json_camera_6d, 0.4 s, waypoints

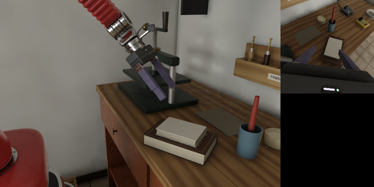R 92 -12 761, 60 80 5, -41 36 -84, 102. Camera 429, -1 -94 -35
{"arm": {"position": [0.092, -0.012, 0.761], "rotation": [0.686, -0.484, -0.544, -0.411, 0.359, -0.838], "gripper": 0.102}}

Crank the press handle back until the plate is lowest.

{"arm": {"position": [0.062, -0.121, 0.818], "rotation": [0.630, -0.661, -0.408, -0.132, 0.426, -0.895], "gripper": 0.086}}
